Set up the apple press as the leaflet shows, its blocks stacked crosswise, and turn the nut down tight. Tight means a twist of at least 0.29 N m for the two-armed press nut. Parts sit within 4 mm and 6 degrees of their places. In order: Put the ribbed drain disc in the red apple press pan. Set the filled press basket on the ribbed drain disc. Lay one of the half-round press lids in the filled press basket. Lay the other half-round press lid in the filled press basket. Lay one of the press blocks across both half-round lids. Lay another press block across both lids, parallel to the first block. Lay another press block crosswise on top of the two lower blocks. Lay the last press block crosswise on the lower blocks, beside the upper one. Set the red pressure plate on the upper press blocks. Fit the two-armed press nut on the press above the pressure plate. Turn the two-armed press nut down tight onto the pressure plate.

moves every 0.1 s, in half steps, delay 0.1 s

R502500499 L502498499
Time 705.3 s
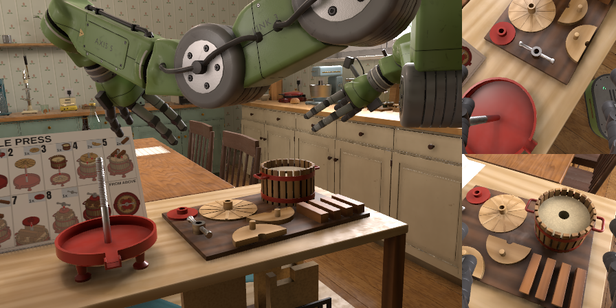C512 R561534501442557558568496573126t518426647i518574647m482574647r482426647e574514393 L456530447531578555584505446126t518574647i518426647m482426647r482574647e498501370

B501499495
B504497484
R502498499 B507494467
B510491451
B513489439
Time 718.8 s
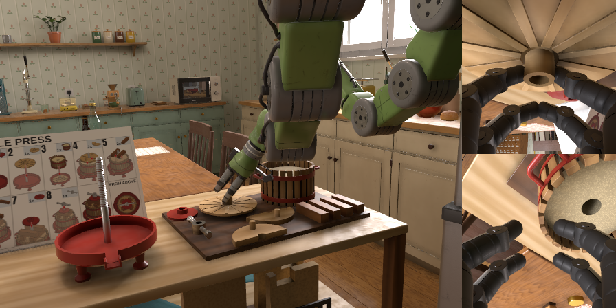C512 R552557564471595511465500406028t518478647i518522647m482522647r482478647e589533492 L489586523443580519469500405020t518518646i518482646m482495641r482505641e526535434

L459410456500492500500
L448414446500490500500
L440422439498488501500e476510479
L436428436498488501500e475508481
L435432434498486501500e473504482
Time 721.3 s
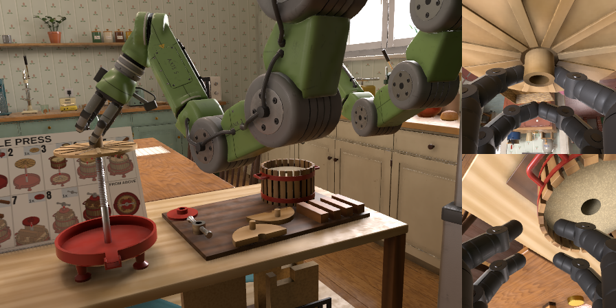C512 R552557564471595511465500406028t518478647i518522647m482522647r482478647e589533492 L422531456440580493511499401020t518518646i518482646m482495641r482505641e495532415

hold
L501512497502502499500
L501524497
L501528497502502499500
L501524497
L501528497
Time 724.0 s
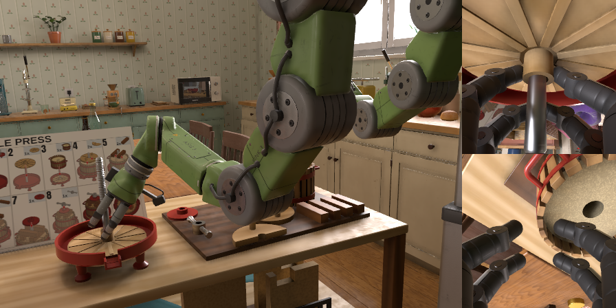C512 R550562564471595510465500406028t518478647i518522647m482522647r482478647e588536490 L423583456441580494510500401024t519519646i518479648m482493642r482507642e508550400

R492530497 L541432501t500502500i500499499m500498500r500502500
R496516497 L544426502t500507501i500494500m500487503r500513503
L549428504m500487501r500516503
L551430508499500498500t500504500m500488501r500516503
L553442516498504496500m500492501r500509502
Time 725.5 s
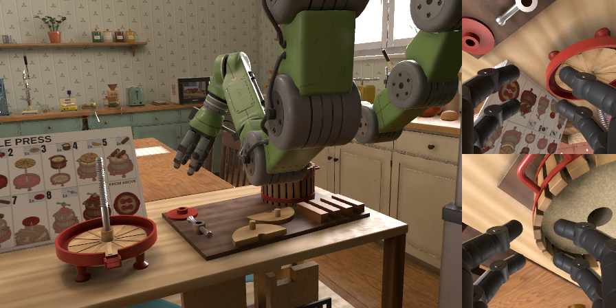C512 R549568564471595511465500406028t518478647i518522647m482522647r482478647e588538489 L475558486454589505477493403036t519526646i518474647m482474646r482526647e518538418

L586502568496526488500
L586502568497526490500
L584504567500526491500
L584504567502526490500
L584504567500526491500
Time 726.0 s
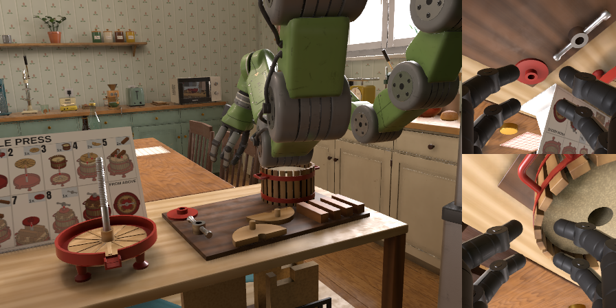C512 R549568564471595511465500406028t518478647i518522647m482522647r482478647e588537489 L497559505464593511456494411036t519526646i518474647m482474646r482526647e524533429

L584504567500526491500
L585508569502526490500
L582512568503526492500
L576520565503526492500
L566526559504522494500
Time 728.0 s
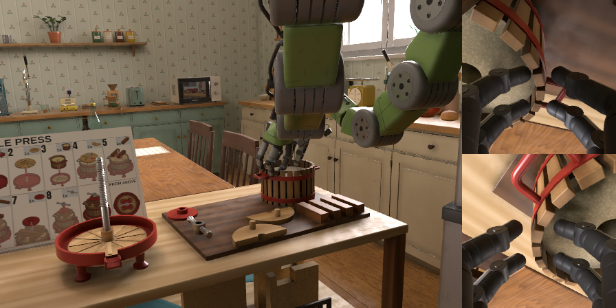C512 R547575564471595511465500406028t518478647i518522647m482522647r482478647e588540487 L526575533478595522429500430024t519521646i518481646m482480646r482520646e533525442

Rt500506500i500495500m500495500r500505500 Lt500495500m500504500r500495500
Rt500506500i500495500m500495500r500505500 Lt500494500i500505500m500505500
Rt500506500i500495500m500495500r500505500 Lt500494500i500506500m500505500r500494500
Rt500506500i500495500m500495500r500505500 Lt500495500i500506500m500505500r500495500
Rt500506500i500495500m500495500r500505500 Lt500494500i500506500m500505500r500495500
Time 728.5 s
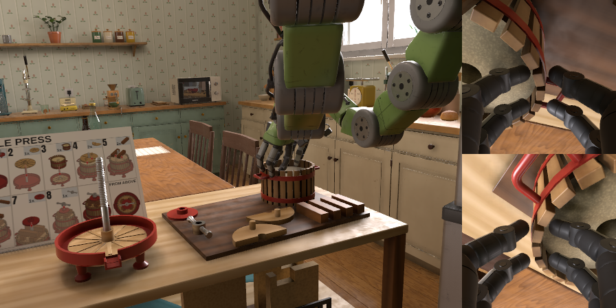C512 R547575564471595511465500406014t518486647i518516647m482516647r482484647e588540487 L526575533478595522429500430012t519514647i518486647m482485647r482515647e533525442

Rt500506500i500495500m500495500r500505500 Lt500494500i500506500m500505500r500494500
Rt500501499i500495500m500495500r500505500 Lt500499500i500501500m500505500r500494500
Ri500495500m500495500r500501500 Li500501499m500505500r500499500
Rt500504498i500498499m500498499r500503499 Lt500488494i500517492m500514493r500485492
Rt500515494i500484492m500485492r500518491 Lt500477488i500532482m500528483r500471482
Rt500525487i500470482m500471482r500533481 Lt500470482i500541472m500538473r500461472
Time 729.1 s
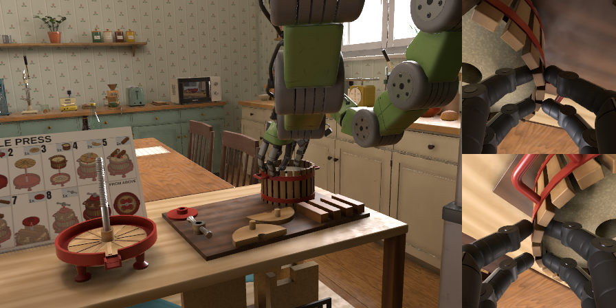C512 R547575564471595511465500406005t518489647i518510647m482510646r482488647e588539487 L526575533478595522429500430003t519510647i518490647m482491646r482509646e533525442

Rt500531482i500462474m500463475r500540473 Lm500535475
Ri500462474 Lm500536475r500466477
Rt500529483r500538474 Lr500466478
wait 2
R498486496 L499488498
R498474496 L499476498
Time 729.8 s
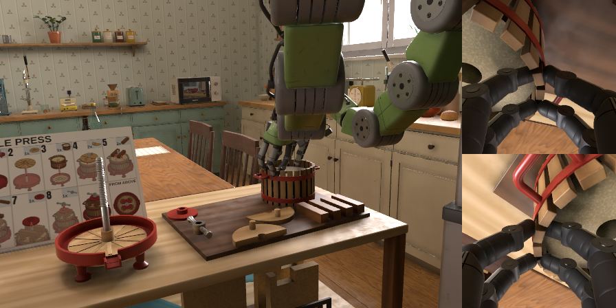C512 R547575565471595511465500406003t519491646i518510646m482509645r482490646e588539487 L526575533478595523429500430002t519509646i518491647m482491646r482507644e533525442

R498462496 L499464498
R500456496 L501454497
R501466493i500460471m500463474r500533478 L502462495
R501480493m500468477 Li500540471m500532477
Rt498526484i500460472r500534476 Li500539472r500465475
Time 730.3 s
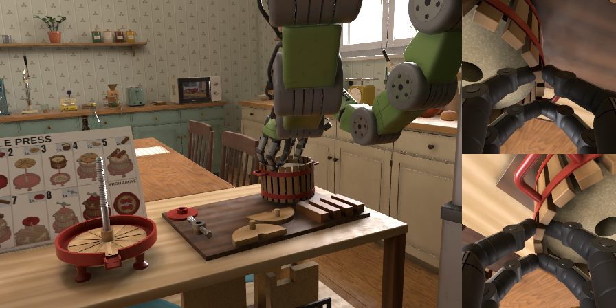C512 R547570565471595511465500406002t520492646i518511647m482503643r482493645e587538488 L526570533478595522429500430002t520509646i518491647m482497643r482507645e533524442

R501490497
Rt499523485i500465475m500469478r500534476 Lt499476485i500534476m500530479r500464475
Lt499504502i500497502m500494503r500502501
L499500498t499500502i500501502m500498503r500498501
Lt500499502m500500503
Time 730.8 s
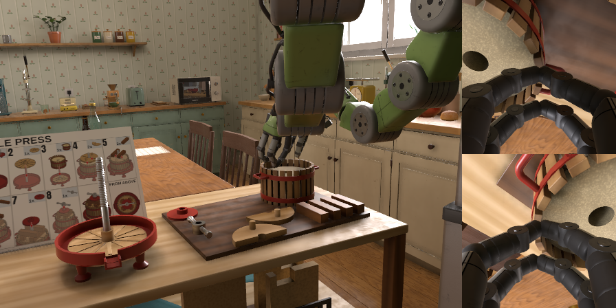C512 R547569565471595511465500406000t519497644i518507645m482503643r482494645e587537489 L526569533478595522429500430000t518507646i518494646m482495645r482507646e533523443

Lt500491496i500514494m500512495r500486494
Rt500522486i500466476m500470479r500533477 Lt500487493i500520489m500518490r500480490
Rt500511492i500478486m500482488r500521486 Lt500495496i500510493m500509494r500490494
Rt500492500i500501498m500505499r500499498 Lt500509499i500493498m500493499r500506498
Rt499480502i500516502m500520503r500484502 Lt500516500i500483500m500483500r500516500
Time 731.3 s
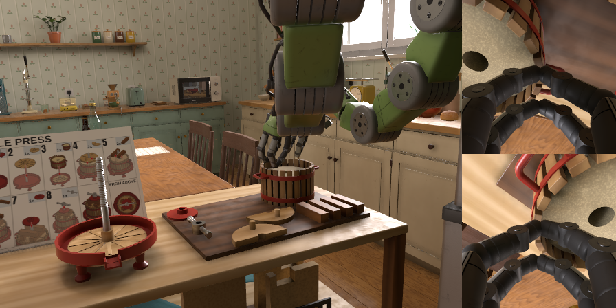C512 R547569564471595511465500406000t519496644i518506645m482504643r482494644e587537489 L526569533478595522429500430000t518507646i518495646m482494646r482506646e533523443

Rt499481503i500518503m500520504r500482503 Lt500515501i500483502m500483502r500517502
Rm500515503r500485503 Lm500488502r500512502
Rt500496501r500494501 Lm500495501
Ri500502500 Li500498500
hold
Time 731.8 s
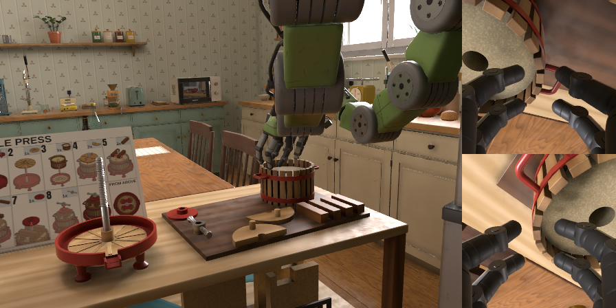C512 R547569565471595511465500406030t518477647i518523647m482523646r482477647e587537489 L526569533478595522429500430028t518522647i518478647m482478647r482522647e533523443

Rt500501500i500499500m500499500 Lt500499500
hold
Rr500501500
Rt500501500
R499500498 L501500497
R499512498500498500500 L501512497
R499522498 L500522496500498500500
R499528498 L500528496
R497524499 L499526498
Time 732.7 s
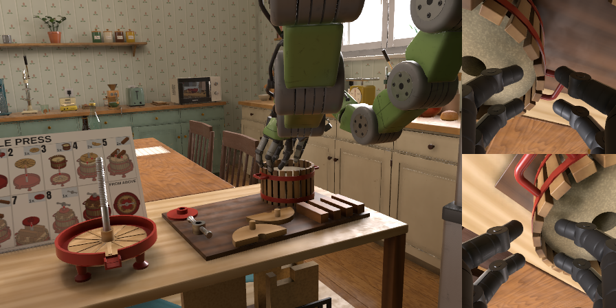C512 R547573565471595511466500406028t518478647i518523647m482522646r482478647e587538488 L526573533478595522429500429028t518522647i518478647m482478647r482522647e533524443

R497514499 L499516498
L499504498
R500498496
hold
hold
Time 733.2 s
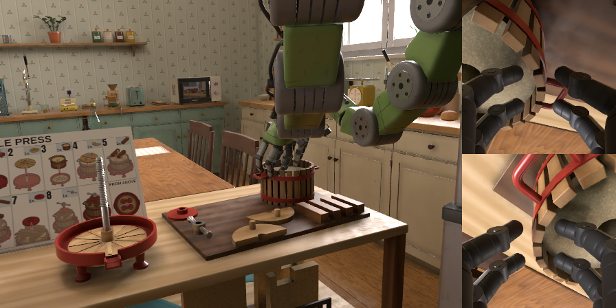C512 R547575565471595511466500406028t518478647i518523647m482522646r482478647e588539488 L526575533478595522429500429028t518522647i518478647m482478647r482522647e533525443

Rt500501500i500498500 Li500501500m500501500r500499500
Rt500505500i500494500m500496500r500505500 Lt500495500i500505500m500506500r500494500
Rt500505500
Rt500505500i500494499m500496500r500505500 Lt500495500i500505500m500506500r500494500
Rt500505500i500494499m500496500r500505500 Lt500495500i500505500m500506500r500494500
Rt500505500i500494500m500496500r500505500 Lt500495500i500505500m500506500r500494500
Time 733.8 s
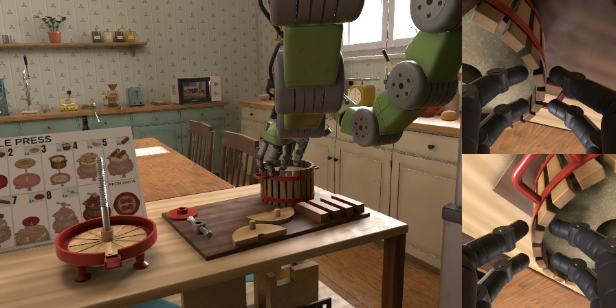C512 R547575565471595511466500406015t518485647i518515646m482518646r482483647e588539488 L526575533478595522429500429016t518515647i518483647m482484647r482516647e533525443

Rt500505500m500496500r500505500 Lt500495500i500505500m500506500r500494500
Rt500505500i500495500m500496500r500505500 Lt500495500i500505500m500506500r500494500
Rt500501500i500494500m500496500r500505500 Lt500499500i500505500m500506500r500494500
Ri500499499m500496500r500500499 Lt500501500i500505500m500501499r500499499
Rm500496500r500500499 Lt500493497i500509496m500511495r500489495
Rt500500499i500500499m500496500 Lt500481491i500523487m500525486r500474485
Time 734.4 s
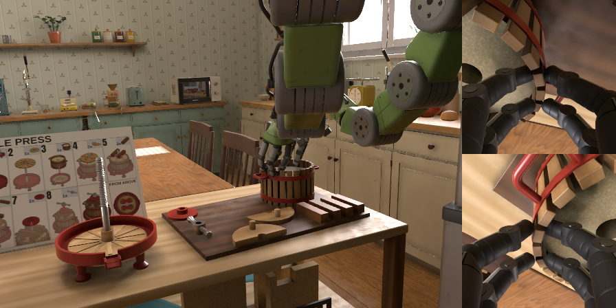C512 R547575565471595511466500406008t518488647i518511647m482512646r482487647e588539488 L526575533478595522429500429007t518512647i518489647m482489647r482511648e533525443

Rm500498500 Lt500472485i500535477m500537476r500462475
Rt500513495i500483493m500485493r500516493 Lt500471483i500537474m500539473r500460472
Rt500523488i500469482m500471483r500531483 Lm500538474
Rt500529483i500461473m500463474r500539474 Li500537474r500461473
Ri500462474m500464475r500537475
hold
Rm500465476
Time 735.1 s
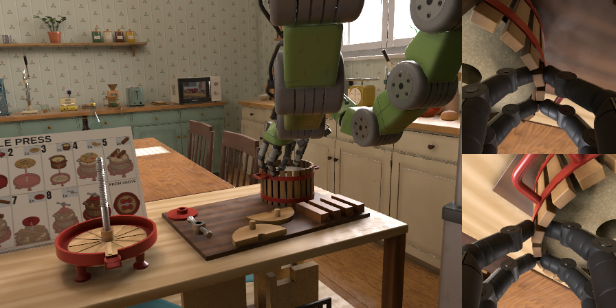C512 R547576565471595511466500406003t519490646i518509646m482508645r482489646e588539488 L526575533478595522429500429002t519509646i518491646m482491646r482509646e533525442

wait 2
R501484497 L501486497
R501474497 L501476497
R499462498 L499464498
R500456496 L501456497i500539472r500465476
R501458493i500461472m500464475r500532479 L502462495
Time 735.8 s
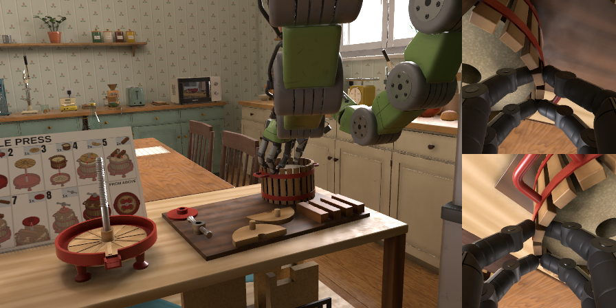C512 R547571566471595511466500406003t519491646i518510646m482508646r482492644e587538489 L526572533478595522429500429002t519509646i518490646m482492646r482506645e533524443

R501472493500500500500 L501472493
hold
L501486497
R499492494 L500490496
R488484486 L486482487
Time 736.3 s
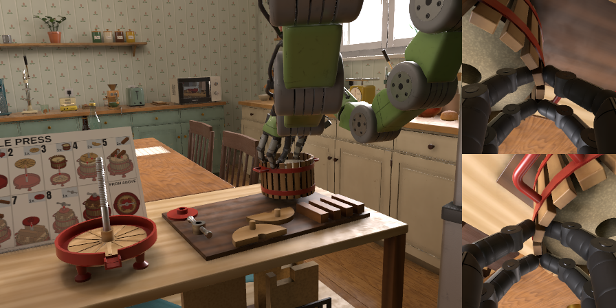C512 R547569565470595511466500406003t519491646i518510646m482508646r482492644e587537489 L526569533478595522429500429002t519509646i518490646m482492646r482506646e533523443

R473474473t499526484r500532480 L471472474502500499500
R452462459500502500500 L451462462
R439456450 L435456452500500500500t499473483r500466477
R430452446500504500500 L427452450500502500500
R431452448 L430452450
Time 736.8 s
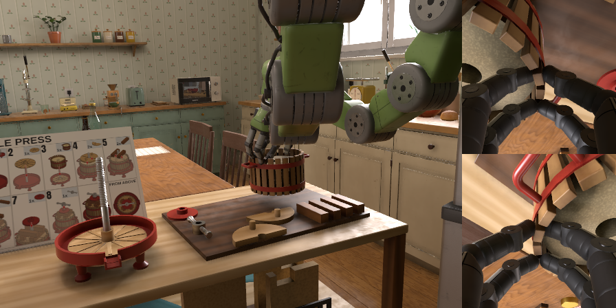C512 R534562557470595511465500406003t519491646i518510646m482508646r482492644e582536485 L513562525478595523428500430002t519509646i518490646m482492647r482506646e527528437

R433452449 L430452450
R433454449498502501500 L430452450500500500500
R433454447498504501500 L430452450500502500500
R433452447i500461471m500464474r500531481 L430452450
R433452447 L430452450500500500500
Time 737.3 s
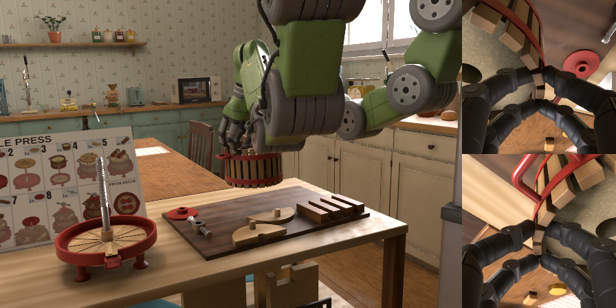C512 R517552545470595512463500407003t519491646i518509646m482508646r482492644e573532482 L495552513478595523427500432002t519509646i518490646m482492647r482507646e519529430

R433452447500502500500 L430452450500500500500
R433454447500504500500 L430452450e465494489
R433452447e470480498 L430452450500502500500e465488489
R435454448498502501500e453478495 L430452450e464478482
R433452449498502501500 L432452449500500500500
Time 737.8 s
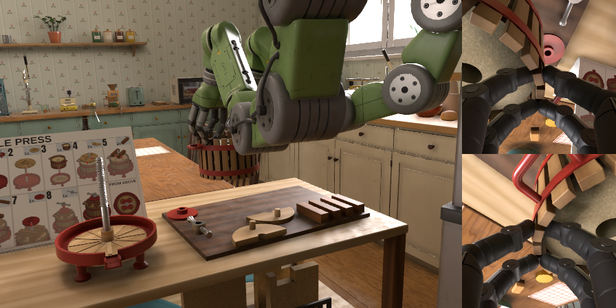C512 R499543532470594513461500408003t519491646i518509646m482508646r482492644e563527479 L477542502478595524425500434002t519509646i518490646m482492647r482506646e511527426

R433452447 L431452448500500500500
R434452446500504500500 L432452449
R435452448 L432452449500500500500
R435454448 L432454449500502500500
R435454448498502501500m501464474r501531482 L432452449i501539471m501538473r501466478
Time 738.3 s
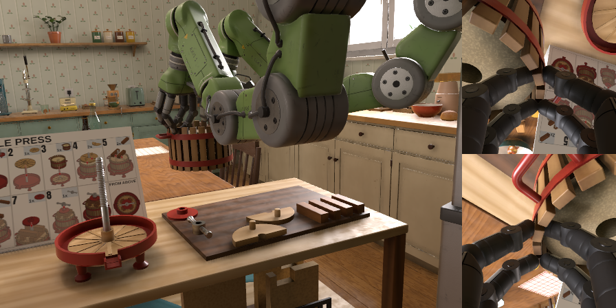C512 R481533520470594513460500408003t519491646i518509646m482508646r482492644e552518475 L459532489478595524424499435002t519509646i518490646m482492647r482507646e502521421

R437454447498504501500 L432452449499500503500
R437452447 L434452450499500503500
R437452447 L433452449
R437454447500502500500 L433452449500500500500
R439454446501504502500i501460470m501464473r501530482 L435454448500502500500
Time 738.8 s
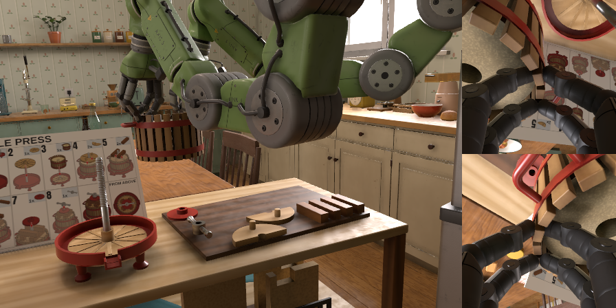C512 R463523507470594513458500409003t519491646i518509646m482508646r482492645e540507470 L440523477478595524423498436002t519509646i518490646m482492647r482506646e493512416

R439456446 L437456447
R440456443 L437454447501500502500
R441456442498502501500 L438456444501500502500
R442460440 L441460440
R445464436499502503500 L445464436
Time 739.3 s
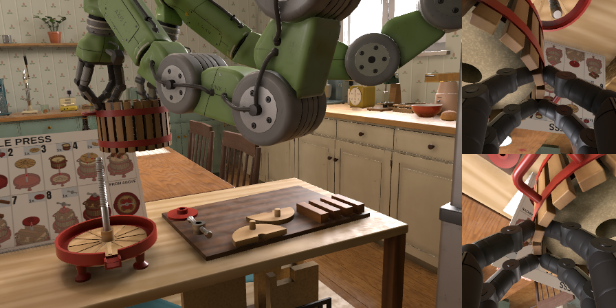C512 R446515493470594514456499410003t519491646i518509646m482508646r482492645e529494463 L422514464478594525422498437002t519509646i518490646m482492647r482506646e483504411

R449470430 L448468432
R457476425 L456474426
R465482423 L465482423
R481494436 L481494436i501539470m501538472r501467478
R495502455 L493504456
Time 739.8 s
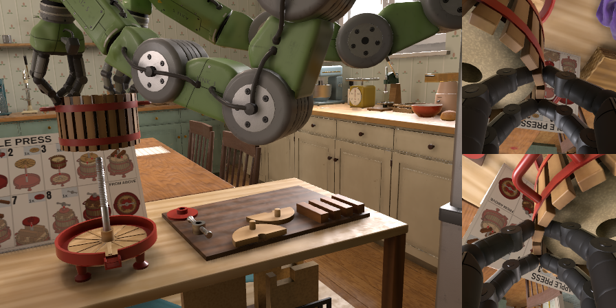C512 R434512476469594514456499410003t519491646i518509646m482508646r482492645e523485453 L410511446478594525422498437002t519509646i518490646m482492647r482506646e478501403

R505504479 L503504480
Ri501460469m501464473r501530482 Le520470487
Rt499526485i501460469m501464473r501530483 Le520466490
L509490500
Le520466490
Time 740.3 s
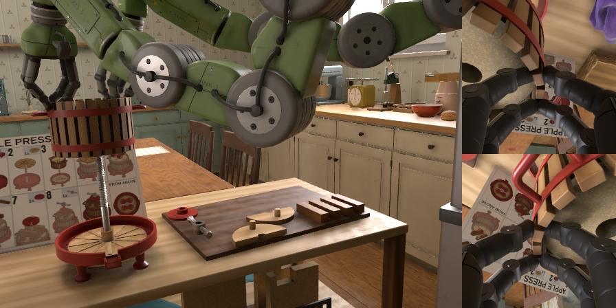C512 R433514474469594514456499410003t519490646i518509646m482508646r482492645e523486452 L409513444477594525422498437002t519509646i518490646m482492647r482506646e478502401

hold
hold
R513502495501500502500 L512504496503500501500
R516516496504502503500 L514520497505500502500e510526493
R516534496i501460469m501464473r501529483e501516497 L513538498i501539471m501538473r501467479e513540491
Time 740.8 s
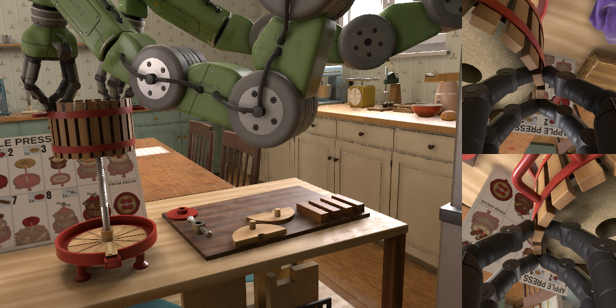C512 R434516473468593516456500410003t519490646i518509646m482508646r482492645e524491452 L410516443477594526422498438002t519509646i518490646m482492647r482506646e479506400

R510542497502502499500 L508546498503500501500i501539470m501538473r501467479e513536491
R507558496e504508498 L505558497e516540492
R507570496500500500500e504504500 L505568497e514548493
R508570498e509496500 L505570497500498500500e512552494
R508572498e509498500 L508572498e513554495
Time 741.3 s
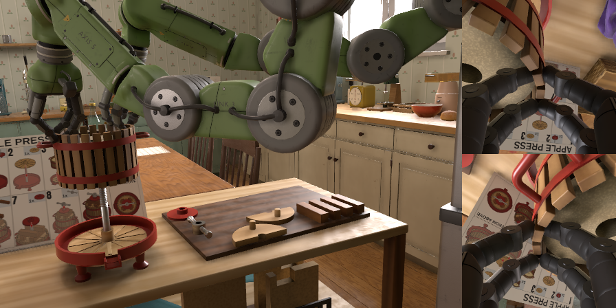C512 R434533473468593517456501410003t519490646i518509646m482508646r482492645e528495450 L410533443477593528422499438002t519509646i518490646m482492647r482506646e483517398

R508572498e504496500 L506570499e513550495
R508568498i501460469m501464473r501529483e503492501 L506568499e511544495
R508568498i501460469m501464473r501529483e501488502 L506568499e512542494
R508564498i501460468m501464473r501529483e499486503 L506564499e512536494
R508546498i501460468m501464473r501529483 L506546499i501539470m501537473r501467479
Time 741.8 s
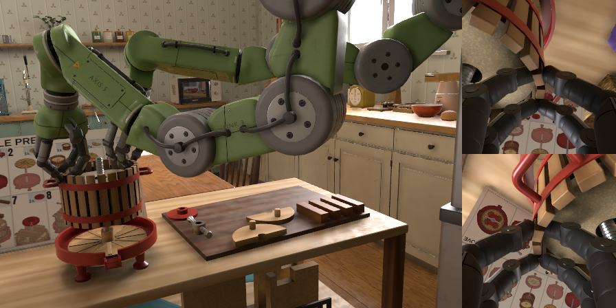C512 R434553473468593517456501410003t519490646i518509646m482507646r482492645e531495450 L410553444477593527422499438002t519509646i518490646m482493647r482506646e487530396

R508528498i501460468m501464473r501529483 L505528497i501540470m501537473r501467479
R507516496i501460468m501464473r501529483 L505516497i501540470m501537473r501467479
R508514498i501460468m501464473r501529483 L505514497i501540470m501537473r501467479
R508512498i501460468m501464472r501529483 L506512499i501540470m501538473r501467479
R508512498i501460468m501464473r501529483 L506512499i501540470m501538473r501468479
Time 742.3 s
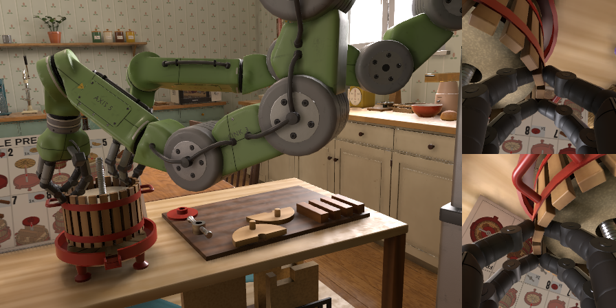C512 R434561473468593517456501410003t519490646i518509646m482507646r482492645e531498450 L410561444476593528422499438002t519509646i518490646m482492647r482506646e489533395

R508512498i501460468m501464473r501529484 L506512499i501540470m501538473r501468479
R505508497i501460468m501464473r501529484 L505510497i501540470m501538473r501468479
R505502497i501460468m501464473r501529484 L505502497i501540470m501538473r501468479
Ri501460468m501464473r501529484e499556503 Li501540470m501537473r501467479
Rt499527484i501460468m501464473r501529484 L506496499499498498500i501540470m501537473r501467479
